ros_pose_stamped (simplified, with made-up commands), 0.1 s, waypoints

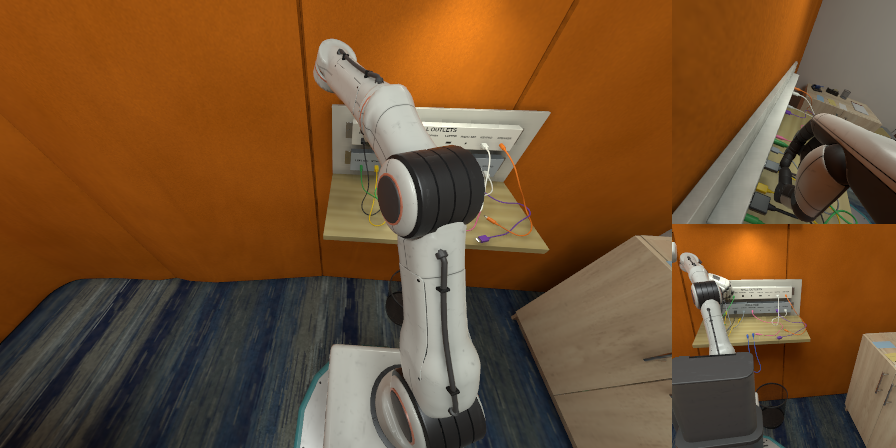R 710 60 1042, 29 -5 -96, -8 -100 2, 0, tips 23 58 153, 26 77 158, 9 64 89, -15 61 80, -31 59 73. Base. Camera 19 162 1418, 67 4 -74, 7 -100 0
pose: {position: {x: 0.7100, y: 0.0602, z: 1.0423}, orientation: {x: 0.988, y: -0.040, z: 0.147, w: 0.017}}
gripper: {position: 0.0000}
thumb: {thumb_x: 0.0228, thumb_y: 0.0576, thumb_z: 0.1533}
index: {index_x: 0.0265, index_y: 0.0769, index_z: 0.1582}
middle: {middle_x: 0.0093, middle_y: 0.0643, middle_z: 0.0891}
ring: {ring_x: -0.0146, ring_y: 0.0612, ring_z: 0.0797}
little: {little_x: -0.0314, little_y: 0.0592, little_z: 0.0725}
base: {forward: 0.0000, left: 0.0000, turn_left: 0.000}

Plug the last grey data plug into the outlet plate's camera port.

pose: {position: {x: 0.7081, y: 0.0608, z: 1.0410}, orientation: {x: 0.990, y: -0.034, z: 0.138, w: 0.017}}
thumb: {thumb_x: 0.0244, thumb_y: 0.0515, thumb_z: 0.1533}
index: {index_x: 0.0255, index_y: 0.0813, index_z: 0.1552}
middle: {middle_x: 0.0093, middle_y: 0.0628, middle_z: 0.0984}
ring: {ring_x: -0.0140, ring_y: 0.0570, ring_z: 0.0890}
little: {little_x: -0.0299, little_y: 0.0555, little_z: 0.0808}
base: {forward: 0.0002, left: 0.0000, turn_left: 0.000}
